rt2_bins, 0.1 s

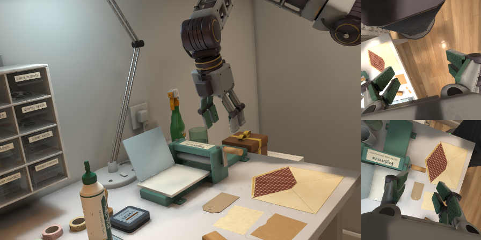R 480 -433 200, -26 0 -96, 1 100 0, 70. L 352 -1 321, 0 0 -100, 0 100 0, 112. Camera 1187 75 444, -71 -66 -26, -66 75 -11

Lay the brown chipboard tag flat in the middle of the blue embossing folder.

0 134 129 114 127 134 129 100 128 128 128 128 128 128 0
